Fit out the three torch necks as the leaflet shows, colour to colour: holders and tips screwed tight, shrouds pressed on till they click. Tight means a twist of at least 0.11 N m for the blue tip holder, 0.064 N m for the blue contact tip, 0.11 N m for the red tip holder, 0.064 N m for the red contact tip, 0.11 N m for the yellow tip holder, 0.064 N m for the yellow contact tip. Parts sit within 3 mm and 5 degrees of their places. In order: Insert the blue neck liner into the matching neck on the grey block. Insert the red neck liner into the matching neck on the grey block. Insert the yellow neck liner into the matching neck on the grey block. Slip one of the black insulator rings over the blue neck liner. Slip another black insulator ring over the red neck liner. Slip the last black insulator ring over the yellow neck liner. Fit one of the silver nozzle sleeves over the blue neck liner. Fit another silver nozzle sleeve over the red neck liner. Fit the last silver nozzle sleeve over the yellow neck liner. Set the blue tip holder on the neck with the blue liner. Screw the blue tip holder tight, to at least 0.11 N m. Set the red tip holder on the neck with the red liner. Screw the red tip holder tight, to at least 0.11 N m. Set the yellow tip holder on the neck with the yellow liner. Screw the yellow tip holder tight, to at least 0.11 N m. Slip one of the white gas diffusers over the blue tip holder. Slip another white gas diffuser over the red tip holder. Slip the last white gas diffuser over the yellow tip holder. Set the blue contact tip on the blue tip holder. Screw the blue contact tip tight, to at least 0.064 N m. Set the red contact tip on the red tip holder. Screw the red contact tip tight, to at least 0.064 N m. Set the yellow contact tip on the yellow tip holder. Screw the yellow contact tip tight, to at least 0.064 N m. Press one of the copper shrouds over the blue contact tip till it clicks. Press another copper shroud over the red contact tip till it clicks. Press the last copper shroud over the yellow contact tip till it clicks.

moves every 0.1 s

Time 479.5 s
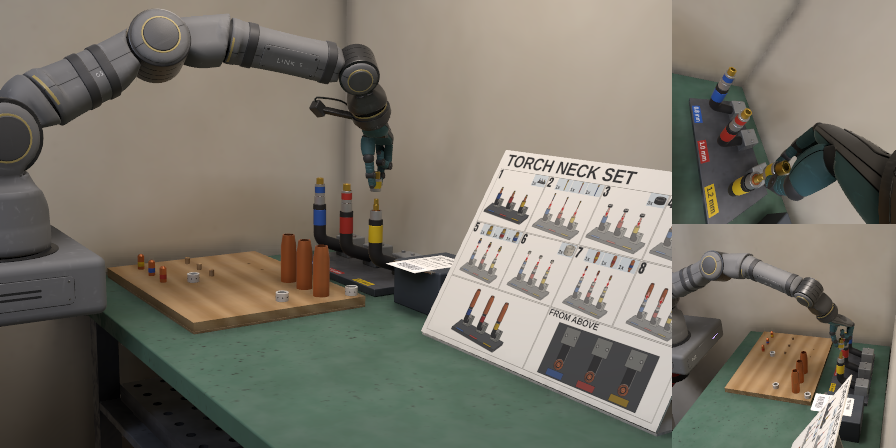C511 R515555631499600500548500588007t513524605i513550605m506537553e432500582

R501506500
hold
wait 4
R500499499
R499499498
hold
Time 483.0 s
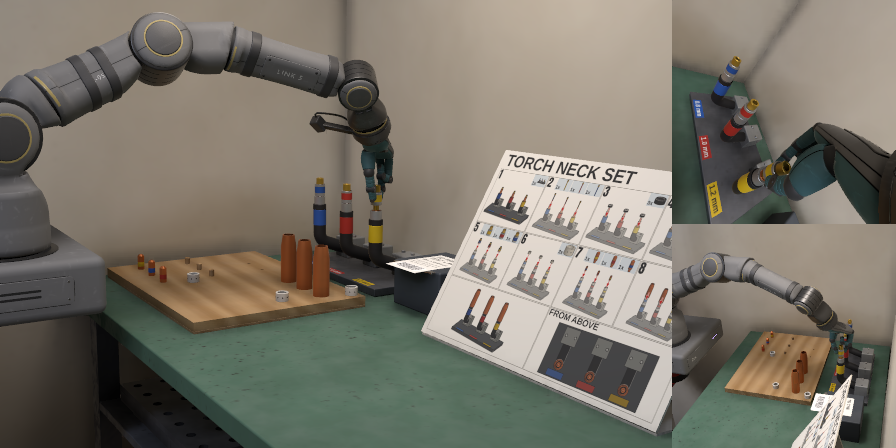C511 R516561631500600500549500587007t513524605i513550605m506537553e432501582

hold
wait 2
R500500500499500500500
R500499500498500500500
R500499500497500499500
R500500500
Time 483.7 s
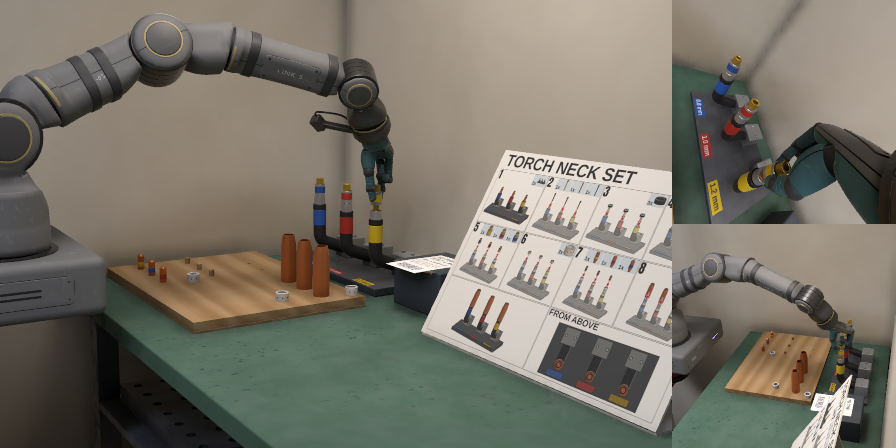C511 R516561631500600498548501587007t513524605i513550605m506537553e432502583

hold
R500500500
R500501500
hold
hold
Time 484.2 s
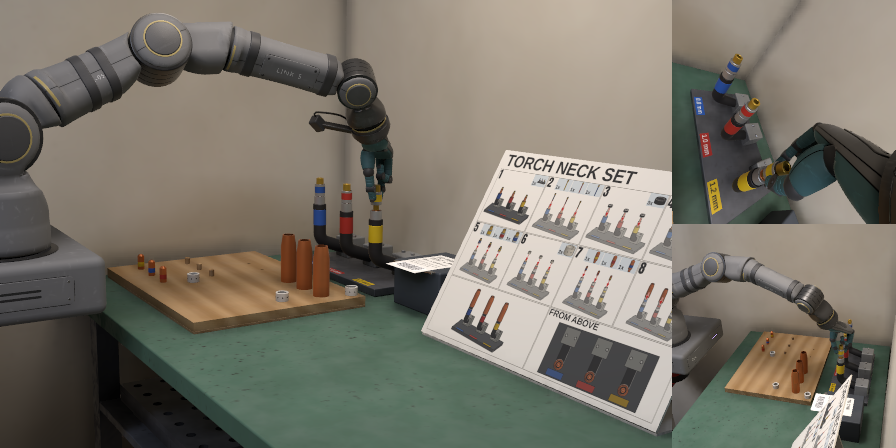C511 R516561631501600498549502587007t513524605i513550605m506537553e432502583

R500501499
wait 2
R501501499
hold
R501501500
Rt500513497
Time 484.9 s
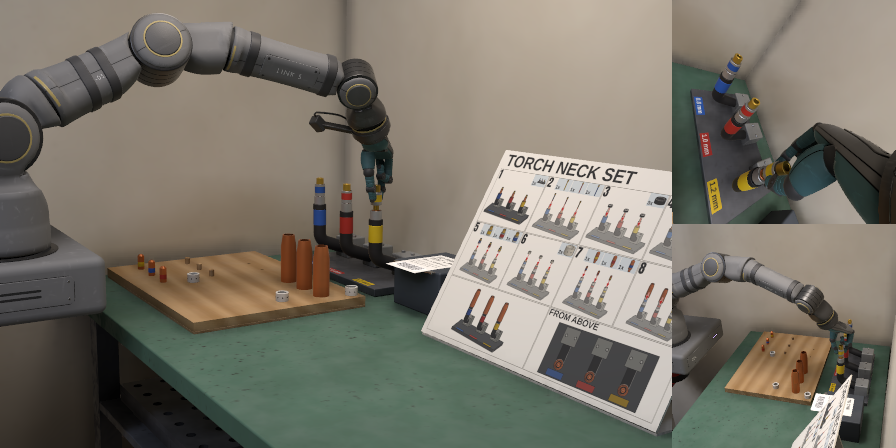C511 R516561631501600498549502587007t514524605i513550605m506537553e432502583

R500501501
hold
hold
R500501499
R500501499
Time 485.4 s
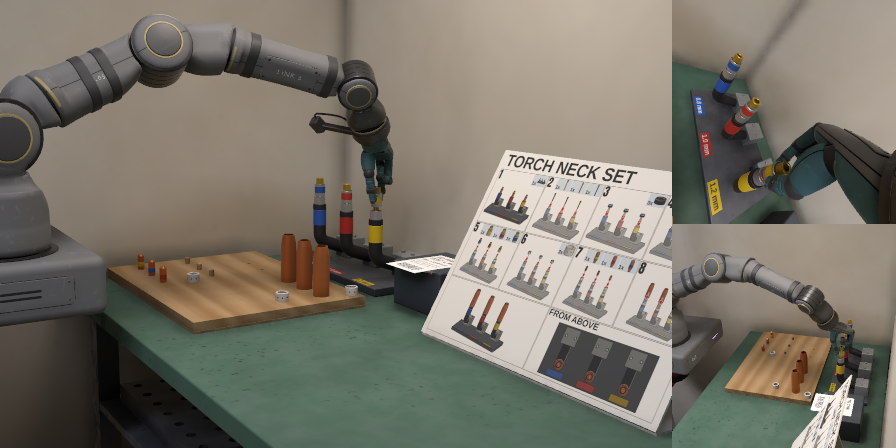C511 R516562631501600497549502587007t513524605i513550605m506537553e432502583

R500501499
R500502499
hold
R500501499
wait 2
Rt501507498i501494498m500500501
Rt500496500i500504500m500500502
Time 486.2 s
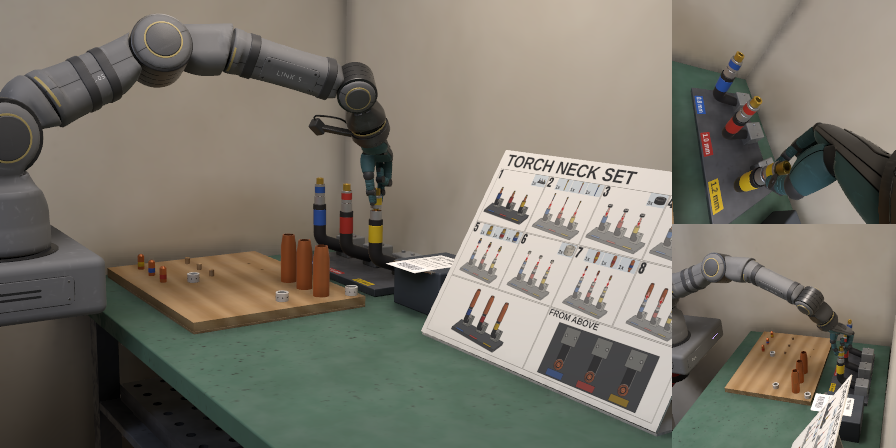C511 R516563631501600498549502587007t513524605i513551605m506537553e432502583

Rt499495500i501505500
Rt495497500i505503500m500500502
Rt490501500i509499500m500500502
Rt488505500i511495500m500500502
Rt491507500i508493500
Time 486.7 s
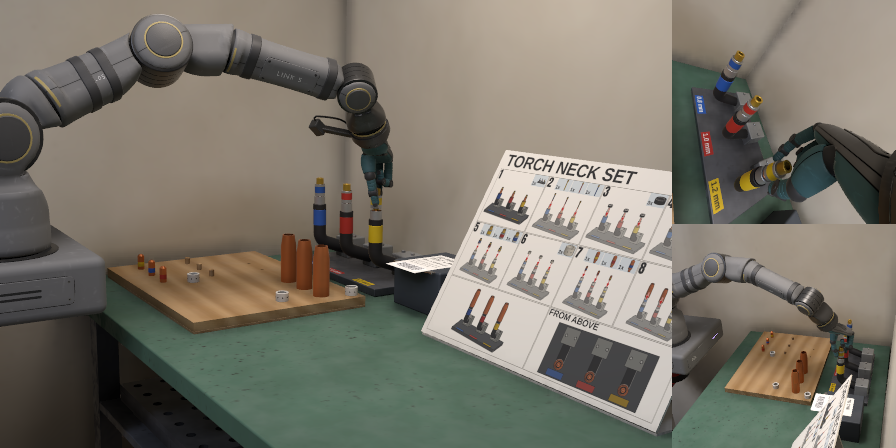C511 R516563631501600497549502587011t504522605i522553606m506537556e432502583

Rt498508500i502492499m500500501
Rt506511499i496489497m500500501
Rt510512498i493488496
Rt511507499i495491497m500500501
Ri495491497
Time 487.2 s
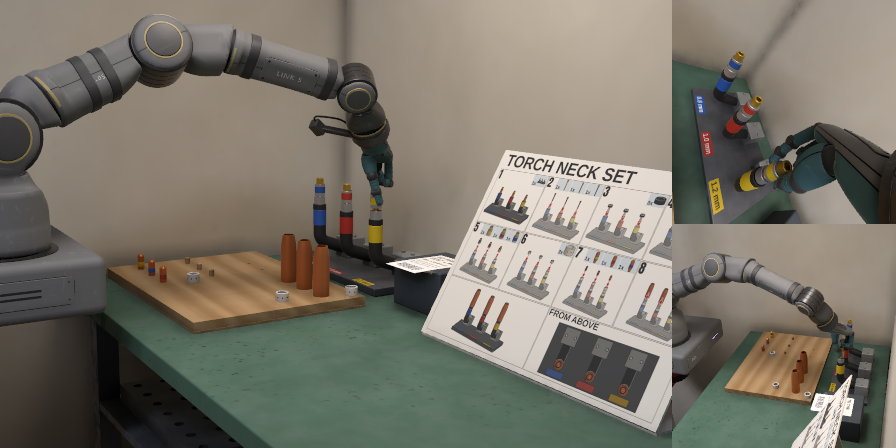C511 R516563631501600498549502587000t503529605i523546605m506537557e432502583

hold
Rt510508498i494491496m500500501
Rt510509497
Rt510510497i494490495
Rt510511496
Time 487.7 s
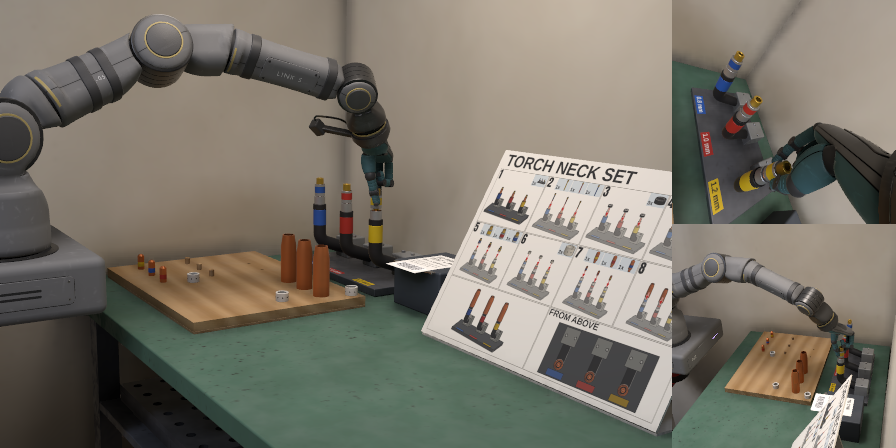C511 R516563631501600498549502587005t508525605i518549606m506537559e432502583

Ri497488495
Rt508513496i499488496
Rt503499500i498501500
Rt501496500i499504500
Rt500495500i499504500
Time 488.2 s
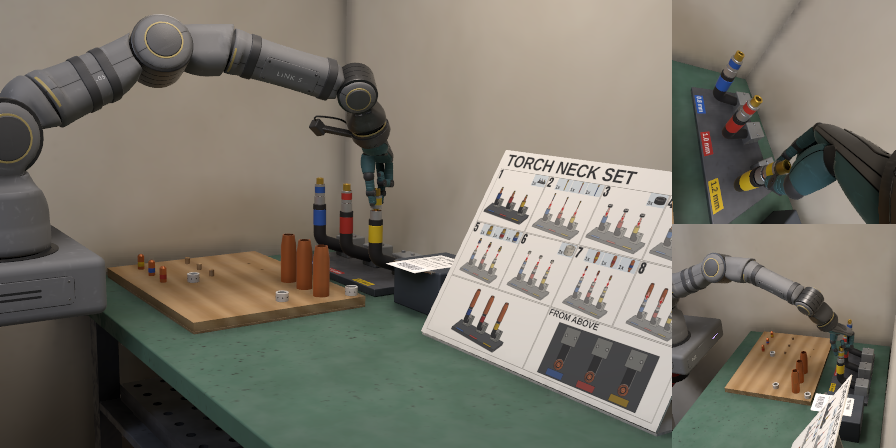C511 R516563631501600498549502587008t513523605i513552606m506537559e432502583

Rt497497500i502503500
Rt492500500i508500500
Rt488504500i512496500
Rt488506500i512494500
Rt494508500i505493499
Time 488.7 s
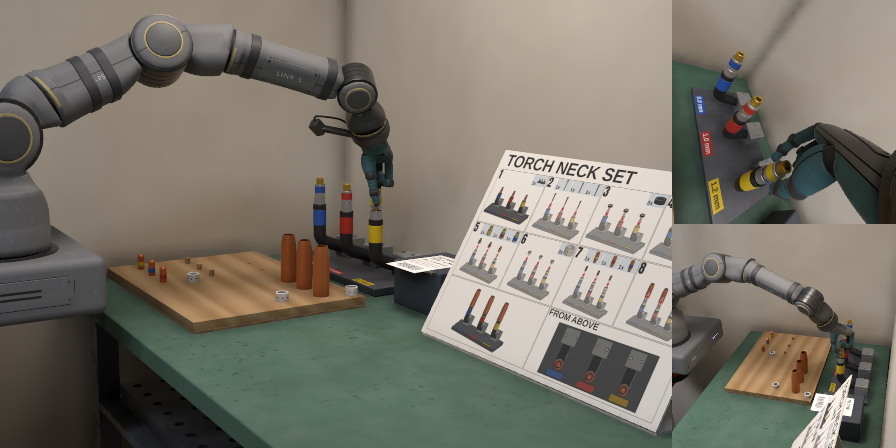C511 R516563631501600498549502587009t503522605i524552606m506537559e432502583

Rt502510499i498491498
Rt509513498i493488496
Rt512508499
hold
hold
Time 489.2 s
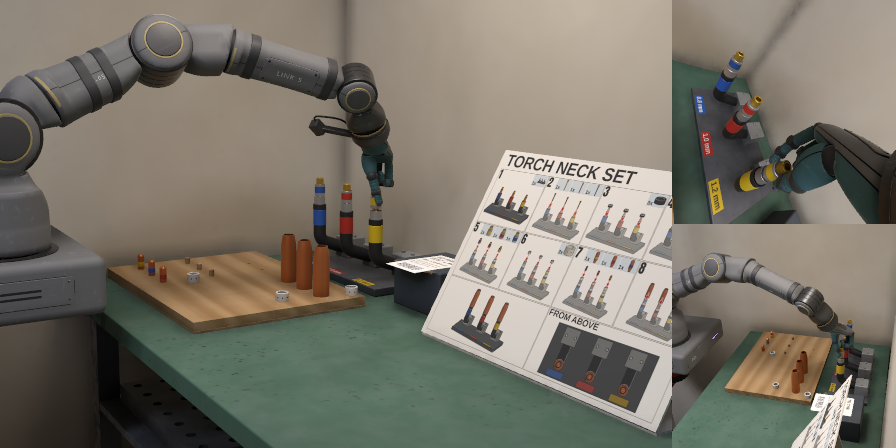C511 R516563631501600498549502587002t504528605i522547606m506537559e432502583

Rt509508498i495491496
Rt510509498
Rt510509497i494490496
Rt510510496
Rt509512496i496489495
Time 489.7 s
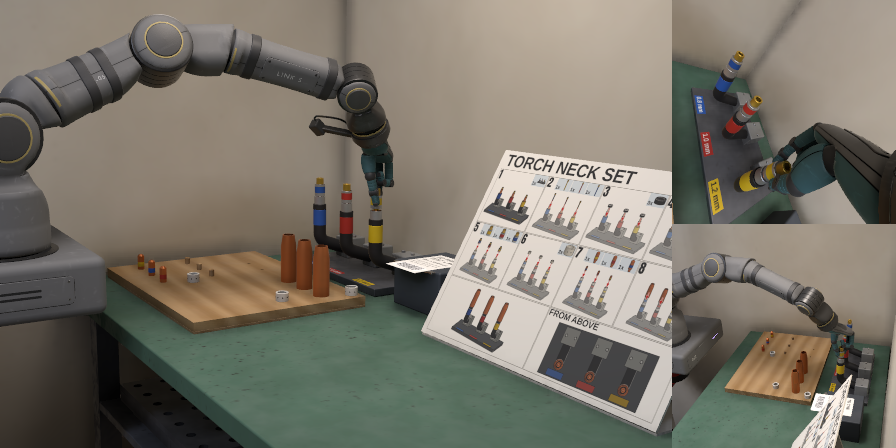C511 R516563631501600498549502587006t509525605i517550606m506537559e432502583

Rt508513496
Rt504500500i498500500
Rt502498500i499502500
Rt501495500i499504500
Rt499496499i501503499
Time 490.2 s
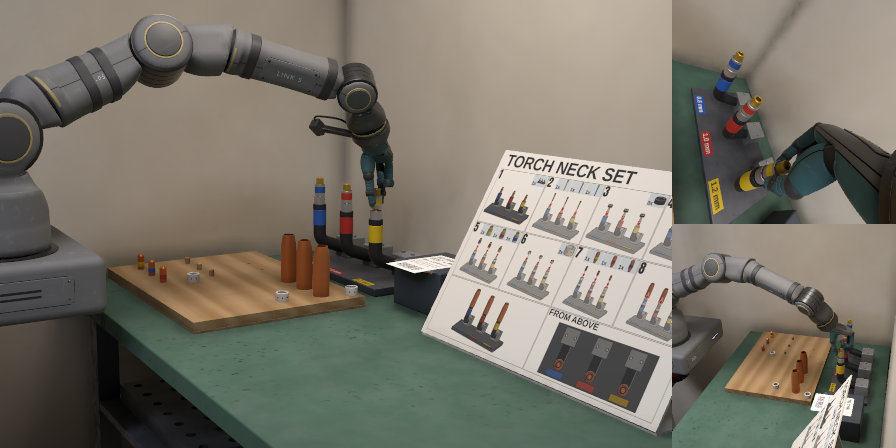C511 R516563631501600498549502587010t513523605i513552606m506537559e432502583

Rt494498500i506502500
Rt489502500i511498500
Rt487506500i512495500
Rt491508500i508493500
Rt499509500i501492499
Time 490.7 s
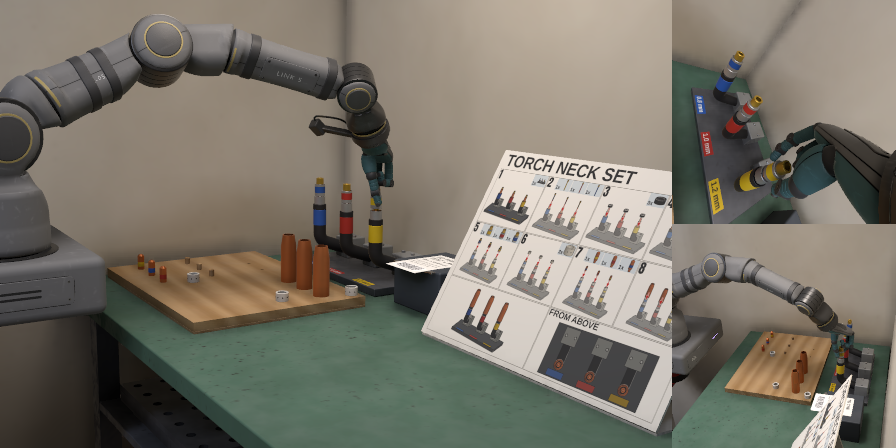C511 R516563631501600498549502587008t501524605i525551606m506537559e432502583

Rt507512499i495489497
Rt511512498i493487496
Rt510507499i494491497
Rt510506499
Rt510506499i495491496
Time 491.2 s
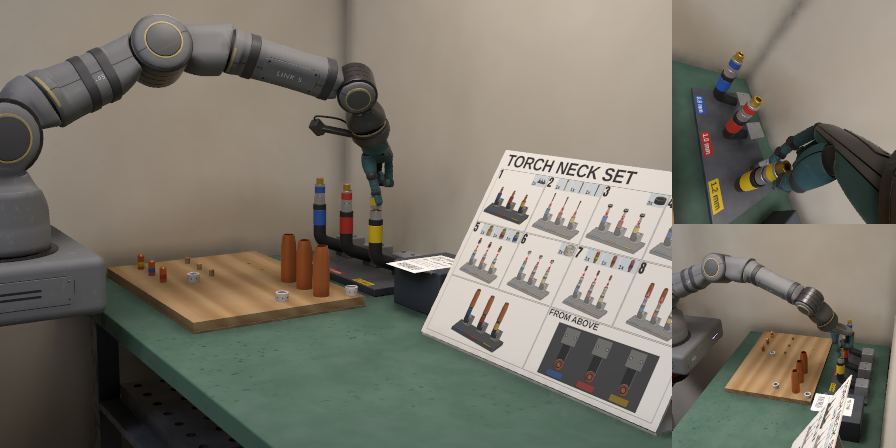C511 R516563631501600498549502587001t504528605i522547606m506537559e432502583

Rt510508498i495491496
Rt510509497
R500500499t510510496i495490495
Rt510511496i496489495
Rt509512496
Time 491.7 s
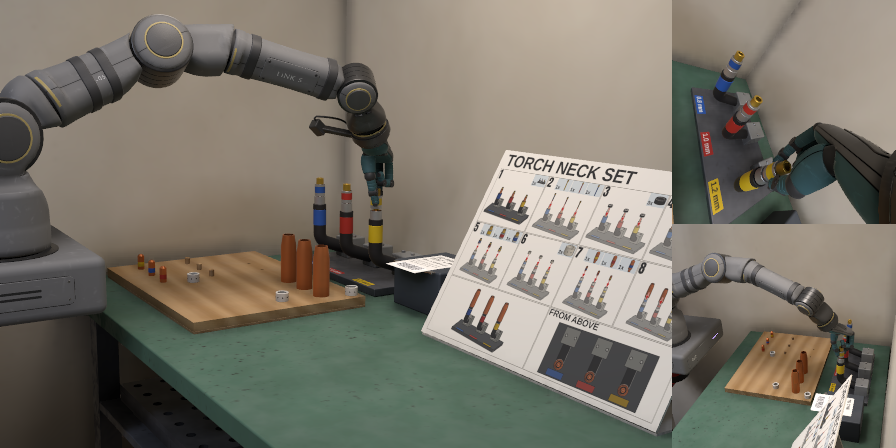C511 R516563631501600498549502587006t510525605i516550606m506537559e432502583

hold
Rt502499500i498501500
Rt501496500i498504500
Rt501495500i499504500
Rt496497500i503503500
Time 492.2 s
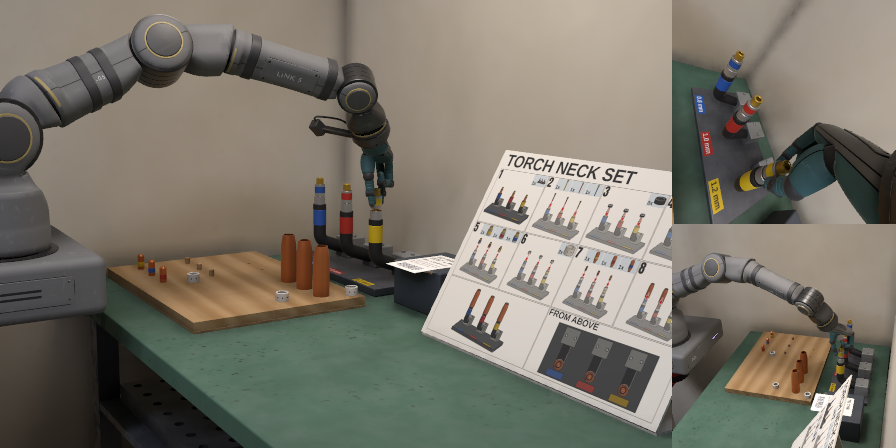C511 R516563631501600498549502587011t513522605i513553606m506537559e432502583

Rt491500500i509500500
Rt487505500i512496500
Rt489506500i511494500
Rt496508500i504492499
Rt504511499i497490497
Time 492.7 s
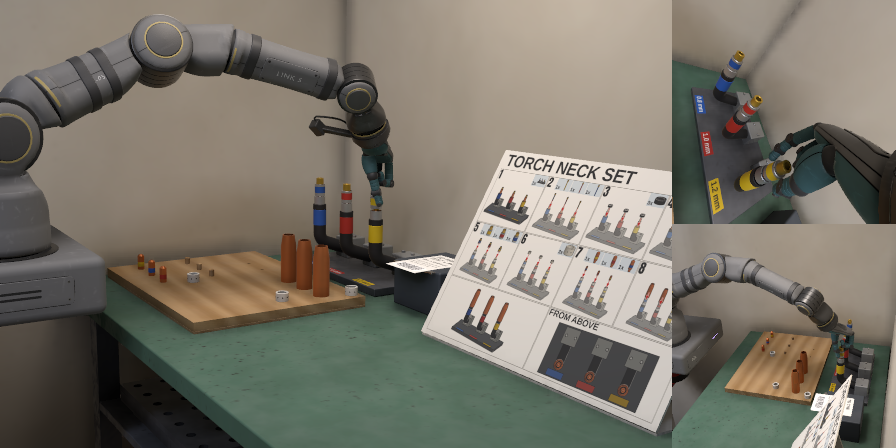C511 R516563631501600498549502587006t500525605i526549606m506537559e432502583

Rt510513498i493487496
Rt511508499i494490497
hold
Ri495491496
Rt510508498i494491495
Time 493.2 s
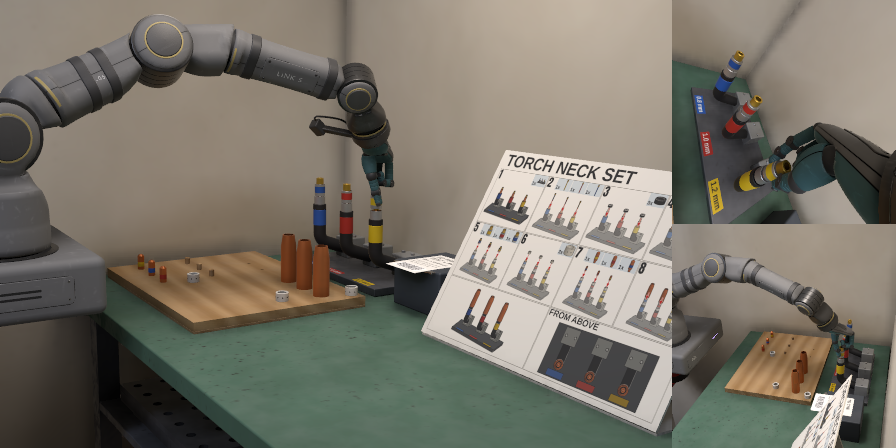C511 R516563631501600498549502587002t504528605i523547606m506537559e432502583

hold
Rt510510497i494490496
Rt510511497
Rt509512496i496489496
Rt508513496
